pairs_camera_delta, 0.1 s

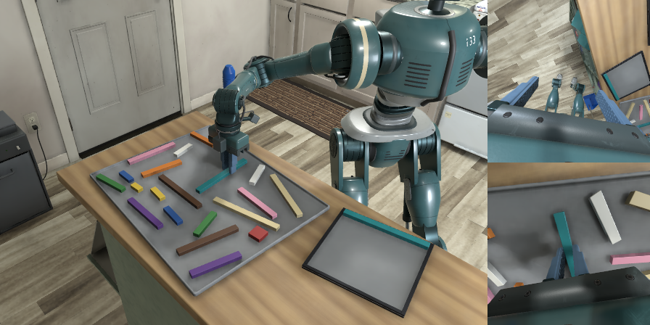R -41 13 1198, 0 81 59, 74 40 -54, 16. L 642 -58 789, 0 81 59, -99 9 -12, 110. Base. Camera 1602, 0 -81 -59

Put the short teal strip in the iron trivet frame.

R: position x=+1 y=-14 z=-12 grip=-6 | base forward=+0 left=+0 turn_left=+0.0
